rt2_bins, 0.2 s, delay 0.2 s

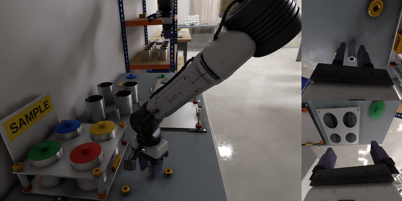R 331 -338 325, 0 0 -100, 0 -100 0, 94. L 445 463 40, 0 0 -100, 78 -62 0, 34. Base. Camera 421 908 471, 3 -91 -42, -100 0 -5

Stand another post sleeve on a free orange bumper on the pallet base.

0 128 128 128 128 128 128 0 128 128 128 128 128 128 229 128 128 128
